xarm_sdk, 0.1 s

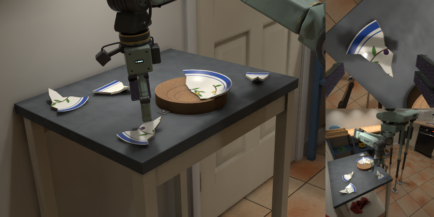R 630 195 68, -3 -5 -100, 52 -86 3, 104. Base. Camera 190 1085 496, 37 -84 -40, -92 -39 -5
arm.set_servo_cartesian([630.3, 195.3, 67.5, 178.4, 3.3, 31.1])
arm.set_gripper_position(735)
base.move(0.0, 0.0, 0.0)

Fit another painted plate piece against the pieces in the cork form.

arm.set_servo_cartesian([640.3, 216.6, 57.8, 175.8, 0.3, 22.0])
base.move(0.1, 0.0, 0.0)
